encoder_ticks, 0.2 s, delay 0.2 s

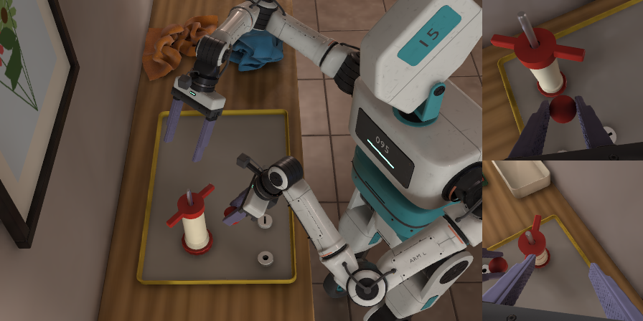R joints 121 64 -97 105 -83 78 22, 529 -288 291, 47 17 -87, 35 -94 1, 89. L joints 62 -2 -56 96 -136 95 27, 477 -139 154, 35 -40 -85, -75 -67 0, 42. Torso joints 375. Base. Camera 825 652 1410, -28 -57 -77, -88 48 -4
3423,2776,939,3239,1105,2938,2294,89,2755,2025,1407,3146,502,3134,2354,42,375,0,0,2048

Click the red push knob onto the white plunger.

3422,2777,939,3240,1104,2937,2294,89,2885,2002,1503,2991,612,3154,2200,32,376,0,0,2048
